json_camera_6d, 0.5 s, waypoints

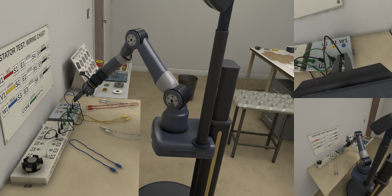R -430 3 1607, -75 65 17, -17 -42 89, 11. Base. Camera 794, 7 -90 -42
{"arm": {"position": [-0.430, 0.003, 1.607], "rotation": [-0.645, -0.636, -0.423, -0.168, -0.423, 0.891], "gripper": 0.011}, "base": [0.000, 0.000, 0.000]}

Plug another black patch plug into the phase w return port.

{"arm": {"position": [-0.431, 0.008, 1.607], "rotation": [-0.646, -0.636, -0.423, -0.168, -0.422, 0.891], "gripper": 0.000}, "base": [0.000, 0.000, 0.000]}
